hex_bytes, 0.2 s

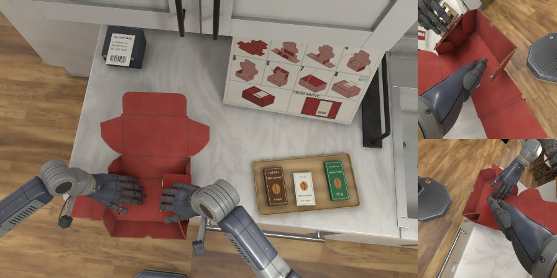R -27 952 93, 28 96 -7, -92 29 25, 28, tips 56 104 74, 27 143 97, 4 152 103, -17 145 97, -39 120 88. L -300 1059 149, -25 97 3, -97 -25 5, 30, tips 55 -104 74, 27 -144 97, 4 -154 102, -18 -145 97, -40 -123 85. Base. Camera 1990, 0 95 30, 100 -1 0

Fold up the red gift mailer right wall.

8B17286E37ED8729BDB6C8008008008008008008047FD7FF800800800800800800800800800800800800D7F800800800800800800800800800800800800800800800800800800
